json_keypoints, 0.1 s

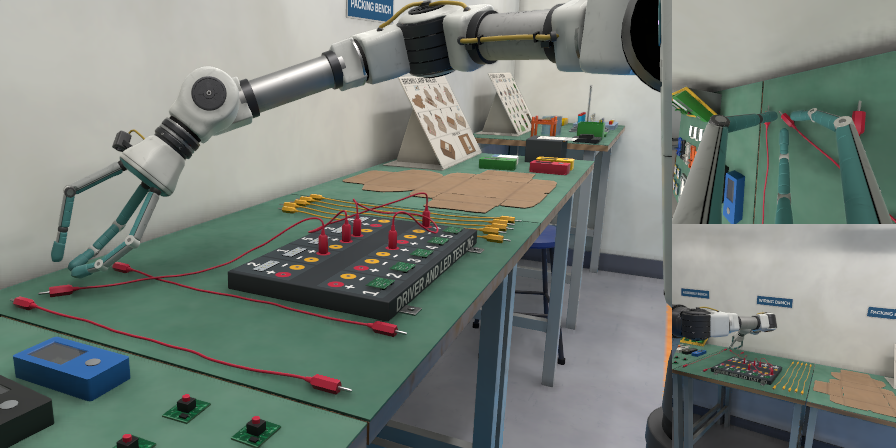R 767 39 841, 40 56 -72, -43 -58 -69, 23, tips 0 -18 199, 15 9 200, -16 9 199. Base. Camera 96 605 1102, 43 -87 -25, -90 -44 1
{"arm": {"points": [719.3, -28.5, 928.0, 776.7, 51.6, 856.1, 758.2, 26.3, 826.2], "thumb": [0.0, -18.2, 199.1], "index": [15.4, 9.3, 199.5], "middle": [-15.5, 9.3, 199.0]}, "base": [0.0, 0.0, 0.000]}

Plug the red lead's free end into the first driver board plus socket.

{"arm": {"points": [718.9, -27.1, 925.2, 776.6, 52.9, 853.4, 758.0, 27.6, 823.4], "thumb": [0.0, -18.8, 199.5], "index": [15.7, 9.3, 199.4], "middle": [-15.5, 9.4, 198.9]}, "base": [0.1, 0.0, 0.000]}
